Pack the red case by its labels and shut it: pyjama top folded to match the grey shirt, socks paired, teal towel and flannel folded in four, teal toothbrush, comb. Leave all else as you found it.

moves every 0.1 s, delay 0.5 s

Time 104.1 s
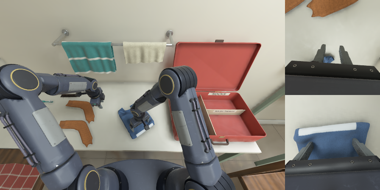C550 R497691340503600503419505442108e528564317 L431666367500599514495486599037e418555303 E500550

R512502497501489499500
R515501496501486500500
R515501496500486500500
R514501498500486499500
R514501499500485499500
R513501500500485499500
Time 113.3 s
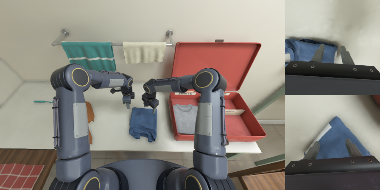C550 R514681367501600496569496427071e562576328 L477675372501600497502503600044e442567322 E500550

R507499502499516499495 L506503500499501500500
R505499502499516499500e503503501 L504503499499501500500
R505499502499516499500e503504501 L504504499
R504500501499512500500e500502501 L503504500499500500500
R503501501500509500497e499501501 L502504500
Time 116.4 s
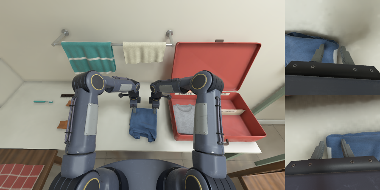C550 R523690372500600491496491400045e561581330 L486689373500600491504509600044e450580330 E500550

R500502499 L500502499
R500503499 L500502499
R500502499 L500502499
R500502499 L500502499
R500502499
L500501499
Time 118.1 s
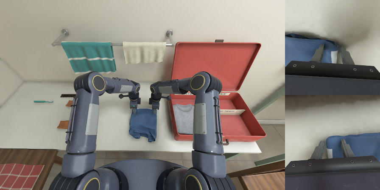C550 R523692372500600491495491401045e561582331 L486692373500600491505509599044e450582330 E500550

R500502497501500500492 L499501497500500500493
R500502496
R501502497500500500492 L500502497500500500492
R501502497500500500493 L500502497500500500492
R500503496500500500495 L499502496500500500494
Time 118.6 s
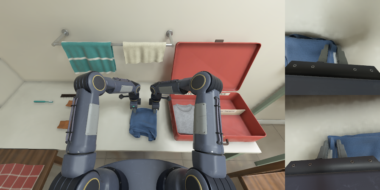C550 R523692371500600491496491400021e561581331 L486692372500600491505509599020e450581330 E500550

R500502496500500499495 L499502496500500500494
R500502496500500499495 L499502496500500501495
L500502497500500501495
L500502497500500500495
hold
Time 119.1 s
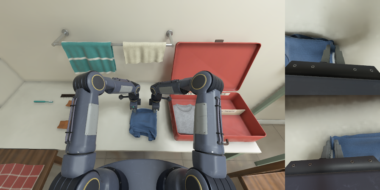C550 R523692370499600492496492400010e562581330 L486691371500600491505509599011e450580330 E500550

hold
hold
hold
R501503497
R501503497499500500500
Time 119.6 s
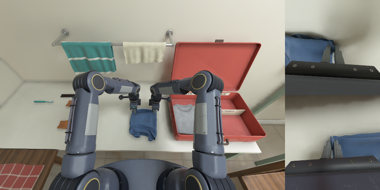C550 R523692369500600492496492400008e561580330 L486691370500600491505509600010e450580330 E500550

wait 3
R500496496 L499496496
R500489495501499500500 L499490495501499501500
R500484494 L500484495
R500480495 L500480495
R500478495501500499500 L500478494501500500500
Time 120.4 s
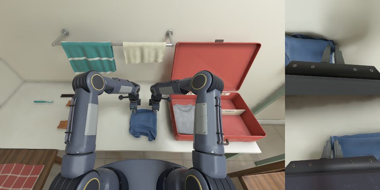C550 R523692369499600492496492400008e561580330 L486691370500600491505509600010e450580330 E500550

R500476494502499499500 L500476494502499500500
R500473493 L500473493502499500500
R500472492501500500500 L500472492502499500500
R500470492502499500500 L500470491
R501468491502499500500 L500468490502499500500
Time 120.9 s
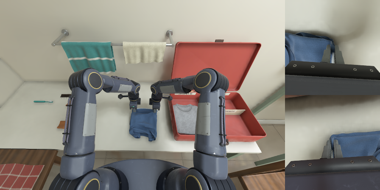C550 R523686367499600493496493400007e562575327 L486685368500600492504508600009e449574327 E500550

R501465489502499500500 L500465488503499500500
R500465487503499500500 L500465486503499500500
R500463485503499500500 L500463484502499500500
R501463485503499500500 L500464484502499500500
R500462488503498500500 L500463486503498500500
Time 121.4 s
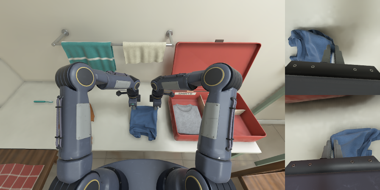C550 R523671364500600496498496400007e564564320 L486671365500600496503504600009e447563320 E500550

R500463490503498500500 L500462488503498501500
R500463493503499500500 L500462493503499501500
R500463496502500500500 L500463497503500500500
R500464500502500500500 L500465499503500500500
R500464501503500500500 L500465501502500500500
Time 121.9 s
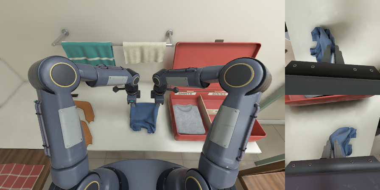C550 R524652358500600501499501400007e568551308 L486652358500600501501499600009e443550307 E500550

R500466502 L500466502502500500500
R500468503502500499500 L500468502502500500500
R500469504502500500500 L500469503503500500500
R500473503502500500500 L500472504
R500474505502500500500 L500474505502500500500
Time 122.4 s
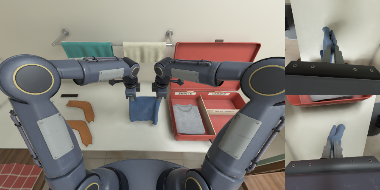C550 R524632355500600506501506400007e571544296 L486632355500600507499493600009e440542296 E500550

R499476506502500500500 L500476505502500500500
R500479505502500500500 L500479505502499500500
R500482504 L500482505
R500489502501500499500 L500489503501500500500
hold
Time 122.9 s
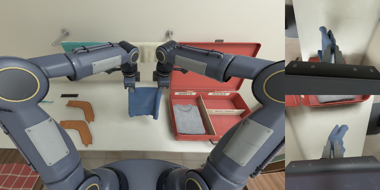C550 R524615357500599510501510401007e571541291 L486615357500599511499489599009e439539291 E500550

R500499499501500500500
hold
hold
hold
hold
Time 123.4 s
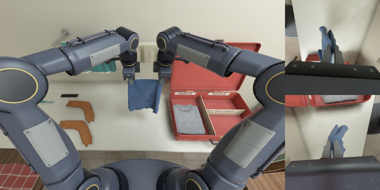C550 R523605360500599513501513401007e571540290 L486605360500599513499487599009e439539290 E500550

hold
L499500499
hold
hold
hold
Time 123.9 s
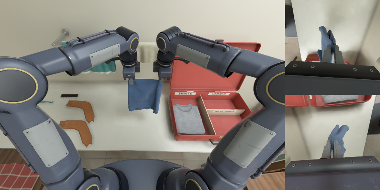C550 R524605360500599514501514401007e571540290 L486605360500599513499487599009e439539290 E500550

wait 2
B500497500
B500488500
R501500499 B500476501
B500465501
B500455501
B500447501
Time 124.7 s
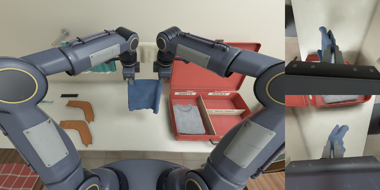C550 R524605360500599514501514401007e571540290 L486606360500599513499487599009e439539290 E500550

R501499499 B500441501
B500435501
B500434501
B500435501
B500438501
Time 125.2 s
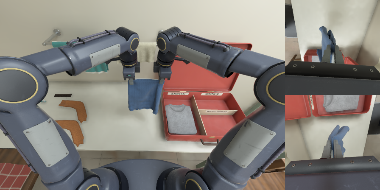C550 R524606360500599514501514401007e568540290 L486606360500599513499487599009e437539290 E500550

B500441502
B500447502
B500455501
B500466500
B500478500
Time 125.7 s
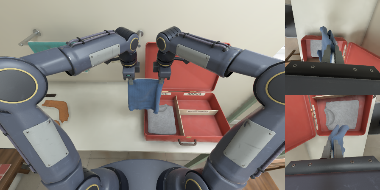C550 R523606360500599514501514401007e567540290 L486606360500599513499487599009e435539290 E500550

B500490500
hold
hold
hold
hold
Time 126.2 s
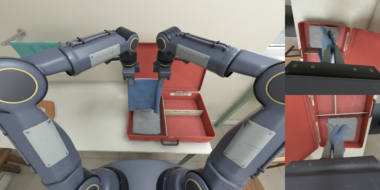C550 R523606360500599514501514401007e568540290 L486606360499599513499487599009e437539290 E500550

R501501503502500500500 L501501503502500500500
R500504508503500500500 L500504509503500500500
R500506513504500500500 L499506513504500500500
R500507515504500500500 L500506515505500500500
R500507517505500500500 L500507517505500500500
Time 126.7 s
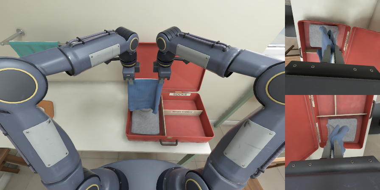C550 R523605360500599514501514401007e571540290 L486606360500599513499487599009e439539290 E500550

R501507518506501500500 L501508519506500500500
R501508519507501500500 L501509520507500500500
R500509520507500500500 L500509520507500500500
R500509519506500500500 L500508519506500499500
R500508519506500500500 L500508519506501499500
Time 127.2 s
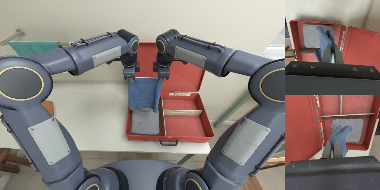C550 R524609366500598519501519402007e570541292 L486608366500598519499481598009e440540292 E500550

R501507518506500500500 L501507518506501500500
R501507515505500500500 L500506515506500500500
R500505513504501500500 L500505513505500500500
R500504510504501500500 L500505510503500500500
R500502505 L500502505502500500500
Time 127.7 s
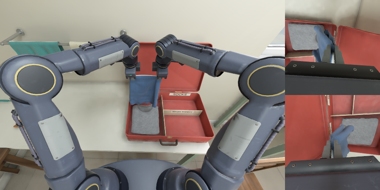C550 R524614377500595530500530405007e569543296 L486614377500595530499470595009e442542296 E500550

L500500501
hold
hold
hold
hold
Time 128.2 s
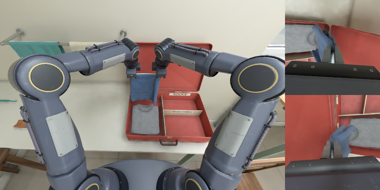C550 R524617385501593537500537407007e567545300 L487617385500593537500463593009e444544300 E500550

hold
hold
hold
hold
hold
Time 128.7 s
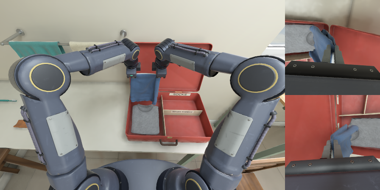C550 R524617385500593538500538407007e567545300 L487617385500593537500463593009e444544300 E500550

hold
hold
hold
hold
hold
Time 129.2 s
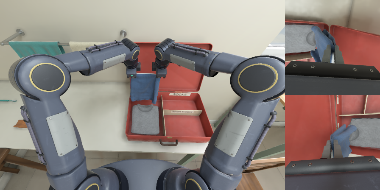C550 R524617385500593538500538407007e567545300 L487617385500593537500463593009e444544300 E500550

hold
hold
hold
hold
hold
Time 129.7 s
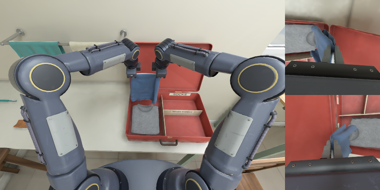C550 R524617385500593538500538407007e567545300 L487617385500593537500463593009e444544300 E500550

R500505502 L501505501
R501511504 L501511503
R502515505 L501514505
R502515504 L501514504
R501515502 L501515502
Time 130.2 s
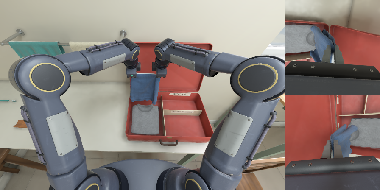C550 R524617385500593538500538407007e567545300 L487617385500593537500463593009e444544300 E500550

R501515501500499500500 L501515501
R501515501 L501514501
R501513500 L501513500
R500511497 L500512497
R500509494 L500509494
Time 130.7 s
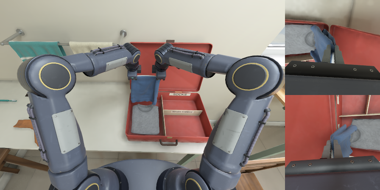C550 R525624388501593537499537407007e567547303 L487624388500593537500463593009e445546303 E500550

R500508488500500500500 L500507488500500500500
R500507482 L500507482
R499507477499500501500 L499507477499500500500
R499507475 L499508475
R500510475499500500500 L500510475498500500500
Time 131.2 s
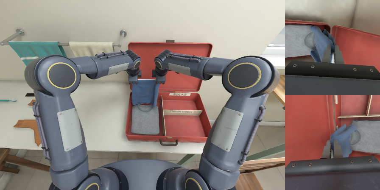C550 R525632388500593537500537407007e566549305 L488632387500593537500463593009e446548305 E500550

R500512476498500499500 L500512476498500500500
R500514478498500500500 L500513478498500500500
R500516477498500500500 L500515477498500500500
R500517476497500500500 L500517476498500500500
R499518475 L499518475498500500500
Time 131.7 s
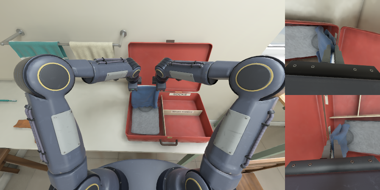C550 R525636377499593536500536407007e568546301 L488636377500593536500464593009e445545301 E500550

R500518476498500500500 L499518476498500500500
R500518476497500500500 L500519476497500500500
R500518477497500500500 L500519477497500500500
R500519477497500500500 L499518477498500500500
R499517478498500500500 L499517477498500500500
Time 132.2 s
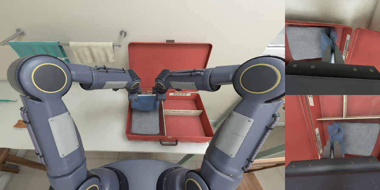C550 R525645365500595532500532405007e568544298 L488645365500595533500467595009e445543299 E500550

R499516479498500500500 L500516479497500500500
R500510486498500500500 L500510487
hold
hold
hold
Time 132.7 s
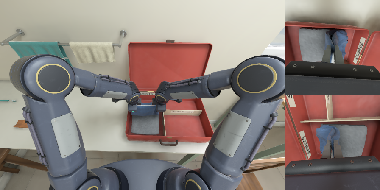C550 R525655353500596528500528404007e566544298 L488655353500596528500472596009e448543298 E500550

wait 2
R500500498 L499500498
R500502496 L499502496
R500503495 L500503495499500500500
R500503495499500500500 L500503495
R499503495 L499503495
R499503494 L499504494
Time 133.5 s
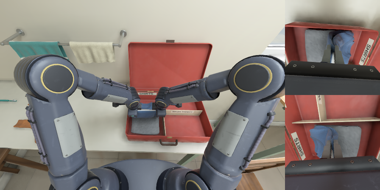C550 R525659349500597526500526403007e565544299 L488659349500597526500474597009e449543299 E500550

R500503494 L500503494499499500500
R500503495499500500500 L500503495
R500504495 L499504495
R500504495 L499504495
R500503494 L499503495499500500500
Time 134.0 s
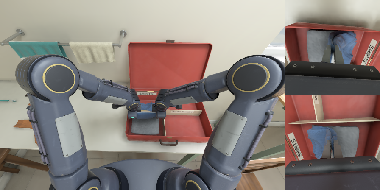C550 R525661347500597525500525403007e564544299 L487661347500597525500475597009e450543299 E500550

R499503494499500500500 L500503495
R499503495 L500504495
R500504495 L500504495
R500504495 L500503494499500500500
R500504494499500500500 L500503494
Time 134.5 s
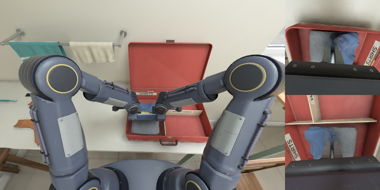C550 R525663344500597524500524403007e564544300 L487663344500597524500476597009e451544299 E500550

R500503495 L499503495
R500503495 L500503495
R500503495 L500503495499500500500
R500504495499500500500 L500504495
R500504495 L499504495
